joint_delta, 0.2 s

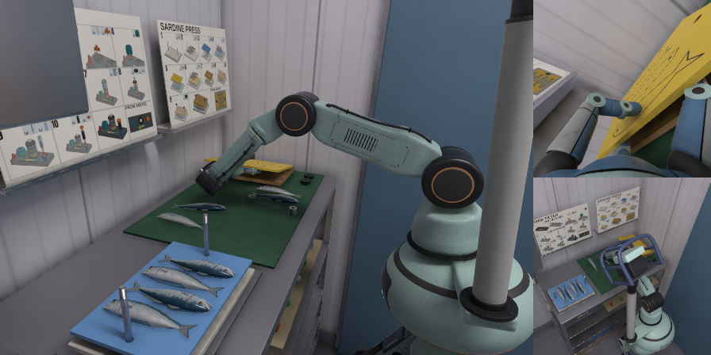R joints 2 60 70 -94 89 -42, 605 -269 1012, 3 -100 4, 1 -4 -100, 111, tips 0 21 120, 71 47 145, -71 47 145. Torso joints 280. Base. Camera 123 815 1381, 31 -88 -36, -94 -35 4

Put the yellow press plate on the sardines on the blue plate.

R493504495469552495498t500508487i499492503m501492502 B500500500
